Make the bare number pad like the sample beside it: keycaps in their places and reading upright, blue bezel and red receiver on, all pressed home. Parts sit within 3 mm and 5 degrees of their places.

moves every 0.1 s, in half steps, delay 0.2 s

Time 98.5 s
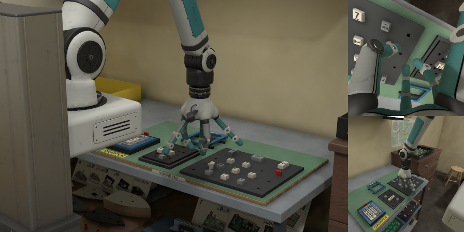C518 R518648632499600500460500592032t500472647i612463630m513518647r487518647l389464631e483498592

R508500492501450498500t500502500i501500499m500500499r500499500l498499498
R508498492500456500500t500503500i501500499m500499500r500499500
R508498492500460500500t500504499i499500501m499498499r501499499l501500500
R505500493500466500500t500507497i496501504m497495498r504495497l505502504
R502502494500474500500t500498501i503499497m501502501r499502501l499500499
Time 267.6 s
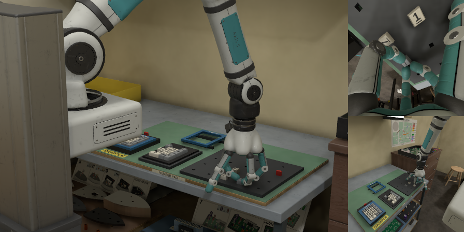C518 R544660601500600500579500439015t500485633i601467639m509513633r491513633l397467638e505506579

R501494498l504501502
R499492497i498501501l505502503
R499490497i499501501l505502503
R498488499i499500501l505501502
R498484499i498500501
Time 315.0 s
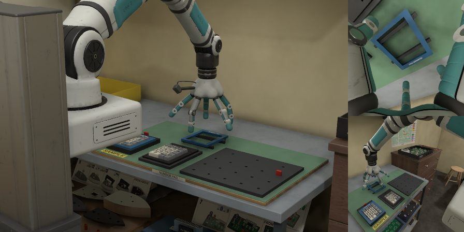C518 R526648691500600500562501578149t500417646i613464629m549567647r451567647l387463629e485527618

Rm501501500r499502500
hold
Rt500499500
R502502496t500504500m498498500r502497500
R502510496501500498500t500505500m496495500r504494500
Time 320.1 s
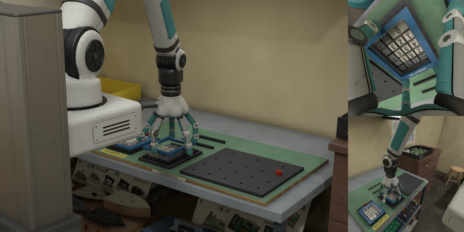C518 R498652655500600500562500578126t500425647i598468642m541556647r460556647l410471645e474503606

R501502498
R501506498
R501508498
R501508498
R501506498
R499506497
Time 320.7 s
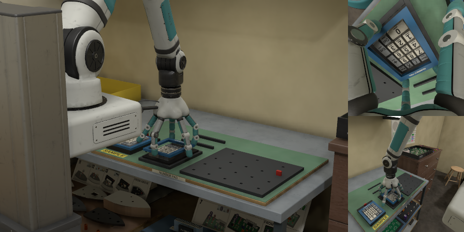C518 R498654655500600500562500578126t500425647i598468642m541556647r459555647l411471645e474505607

R499506497
R499506497
R501506498
R501506498
R501506498
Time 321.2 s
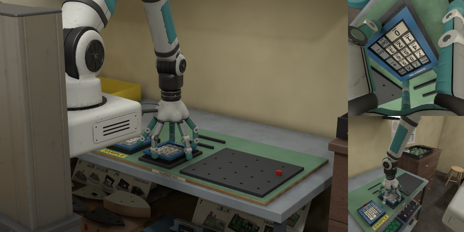C518 R498656656500600500562500578126t500425647i598468642m541556647r459555647l411471646e475506608

hold
R500504496r503490501
hold
hold
R501500498t500509501i501500499m498495501r502494501
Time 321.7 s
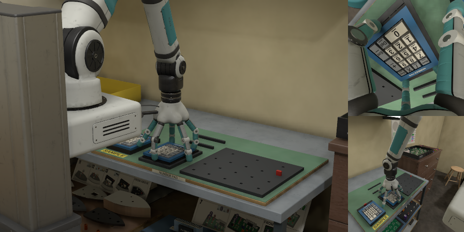C518 R498657656500600501562499578126t500424647i598468642m541555647r460555646l411471646e475507609

R501498498t500501500i501500500m500499500r500499500
Rt500499500m501500500r500501500
R500496496m501501500
R500492496t500500501r499501500
R499486497t500499500i499500501m501501500r499501500
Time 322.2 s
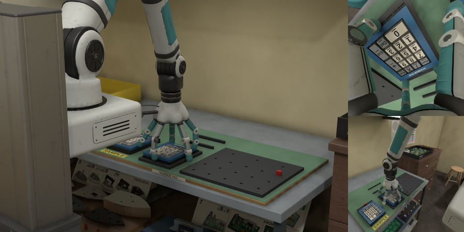C518 R498657656500600501562499578128t500422646i597468642m542556647r459556647l411471646e475507608

R499482497m501501500r498501500
R498482495t500499500i513496490m499500500r501499500l476493484
R496484494t500503500i515495487m497498500r502498500
R496488494t500506500r502498500
R498494495t500509500
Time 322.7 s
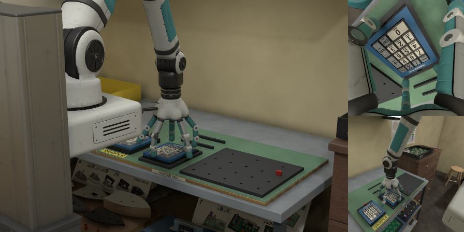C518 R498654655500600500562500578131t500421647i599468641m543557647r458557647l407469644e474504607

R500496496t500507500
Rt500498500i504499496m498498500r502497500
Rt500504501i502499498m494491500r507490500l502500501
Rt500501500i505499496m499498500r501498500l500500499
Rt500505500m499498500r501498500
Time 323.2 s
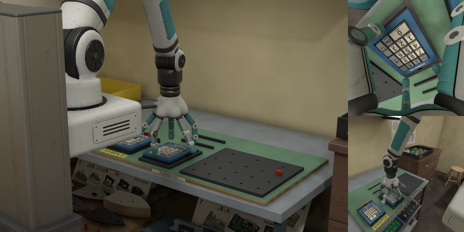C518 R497653655500600500562500578121t500429647i608465633m540555647r460555647l388464630e473503606

Rt500504499
Rt500505500i503499497
Rt500501500r501499500
Rt500509500i499500500m495493500r505493500l497499498
R499500497t500501500i502499498m500500499r500501500l496498496
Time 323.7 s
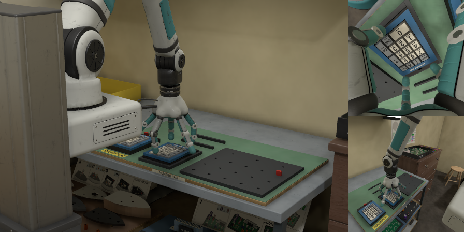C518 R497653655500600500562500578112t500434647i611464631m537551647r463551647l392465633e473503606

R499504497t500504500i502499498m498498500r501498500
R501510498t500498500m502503500r497504500
R501512498i503499497r498502500
R499514497
R499514497
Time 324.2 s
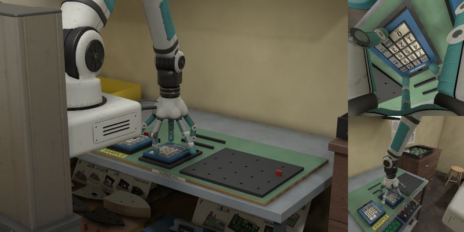C518 R497654655500600500562500578105t500439647i611464631m536549647r464549647l388463630e474504607

R500516496
R500520496t500499500r500502500
R500522496m502502500
R500522496
Rr500503501
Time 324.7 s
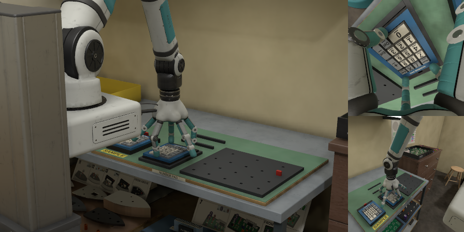C518 R497656655501600501562498578108t500437647i611464631m536549646r463549646l388463629e474505608

Rm502503501
hold
Rm502504501r500504501
R500518496
R500502496r500504502
R500482496
R504472495m502503501r499504501
R508468490t500502500m499499500r500499500
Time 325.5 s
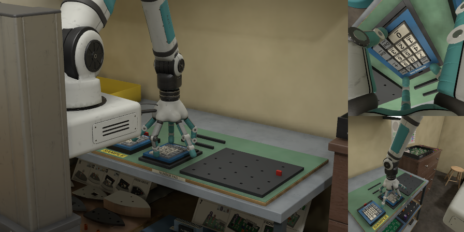C518 R497655655501600501562499578109t500437647i611464631m537551646r463551646l388463629e474505607

R516474487t500505500m497495500r502495499
R524480484t500509500m494492500r504492499
R533490479t500510500m493491500r505491500
R541496476t500510500m493491500r506491500
R548498474t500510500m493491500r507490500
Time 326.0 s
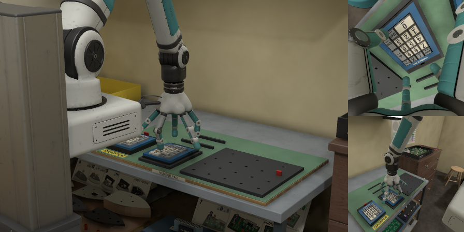C518 R501649653500600500562500578104t500441647i611464631m536549647r465550647l388463629e474501603

R551498471t500510497m493490498r507490498
R554498469t500511494m493490494r507490495
R558498466t500511490m493490490r507491491
R558498466t500511488m494491488r506491489
R558500466t500511492m494492491r506492491
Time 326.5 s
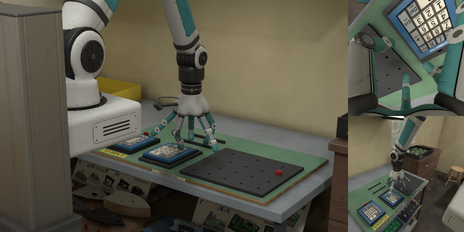C518 R514649646500600501562500578070t500458644i611464631m525535645r474535645l388463629e481501599

R560500466t500509496m494492495r506492494
R560498466m494491498r506491497
R558498466m494491500r506492499
R560498466t500502500m494491500r506492500
R560498465t500504500m497496500r503496500
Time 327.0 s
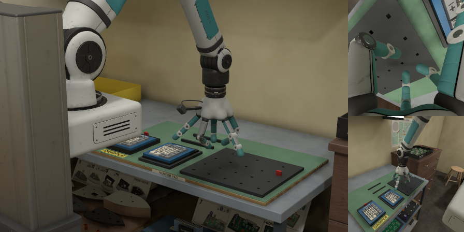C518 R530649637500600500562500578038t500473633i611464630m516522633r484522633l388463629e489503594

R560498466t500506500m497496500r503496500
R558500466i501500499r503496500
R558498466t500505500m498498500
R558498466t500505499
R557498467t500503498m498497498r502498498l501501501
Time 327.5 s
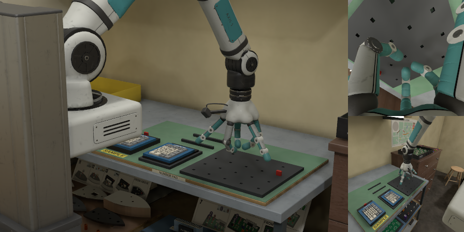C518 R547649628500600501562500578021t500479633i611464631m510514633r489514633l388463629e497506589

R556498469t500501500m500500499r500500499l499500500
R552498470t500501501i503499497
R547500472t500501501
R541500476
R535502480
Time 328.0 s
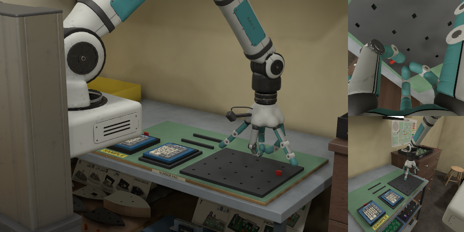C518 R562649620500600501562500578015t500483633i610464632m509512632r491512632l387463629e505509584

R528502484
R518504488
R509506493
R503506497
R501504498
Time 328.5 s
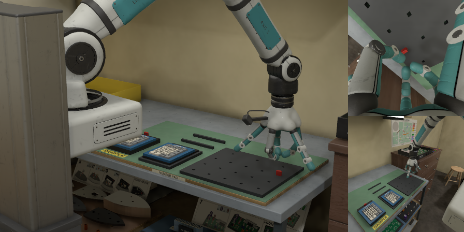C518 R571650615500600501562500578015t500484633i611464631m509513632r491512632l388464630e509513582

hold
hold
hold
R498508499
R498518499498498499500
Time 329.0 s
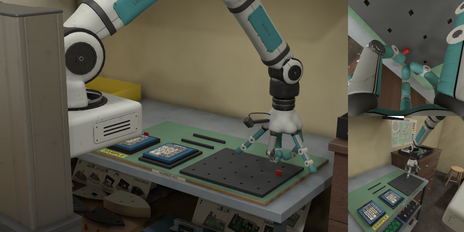C518 R572651615500600500562500578015t500484633i611464631m509513632r491512632l388464630e510514582

R498526499
R498526499
R498522499
R498518499
R499512497
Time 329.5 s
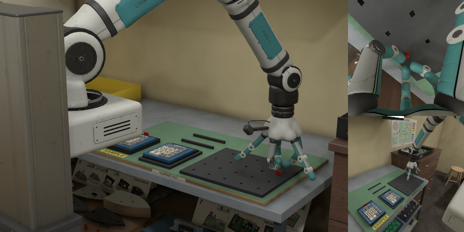C518 R572657615500600500561500579015t500484633i611464631m509513632r491512632l388464630e512517583

R499506497
hold
hold
Rt500502500i502499498m499499501r501499501
Rt500505500m497496501r503496501
Rt500505500m497496500r503496500
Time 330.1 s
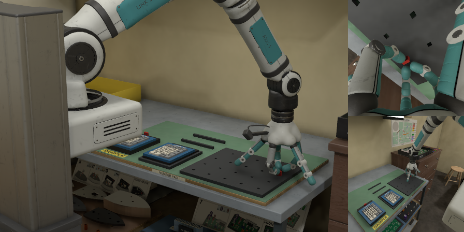C518 R572659615500600500561500579015t500484633i611464631m509513632r491512632l388464630e513519584

Rt500505500m497495500r503495500
Rt500505499m497495499r503495499
Rt500501499m499499499r501499499
R498500499t500502497i499500500m498498497r502498497l500500499
Rt500504496i497501503m497497495r503497495l502501502
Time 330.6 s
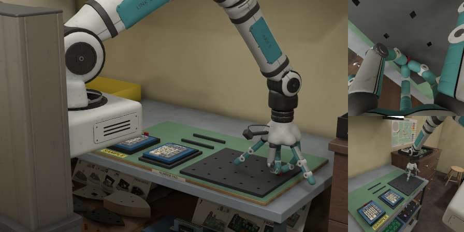C518 R572659615500600500561500579005t500490634i613463629m507509634r493508634l388464630e513519584

Rt500506495i494502506m496496495r504496495l506502505
Rt500505496i493502506m496496496r504496496l506502505
Rt500505497i493502506l507502505
Ri494502505l504501503
hold
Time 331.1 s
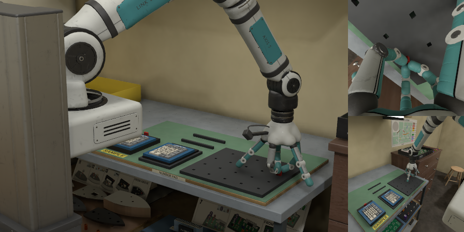C518 R572660615500600500561500579006t500490632i606465636m507509633r493509633l397466637e513519584

hold
R499496497i498501501r504495496l499500499
R499494497
R498490499
R498488499
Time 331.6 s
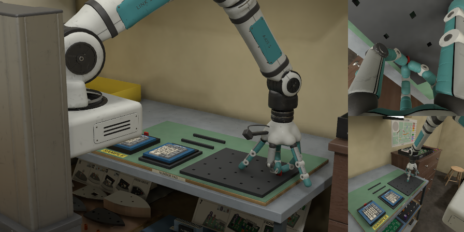C518 R572659615500600500561500579006t500490632i598468641m507509633r493509633l402468641e513519584

R498484499
R498480499
R488472508
R474468521
R451470538503500499500
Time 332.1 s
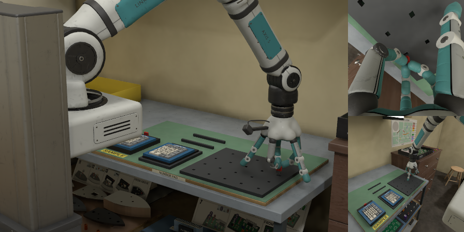C518 R571655615500600500561500579006t500490632i595469643m507509633r493509633l404469643e511517583

R433478552
R418486566503500499500
R408494574503500497500
R403498576503500497500
R403498576
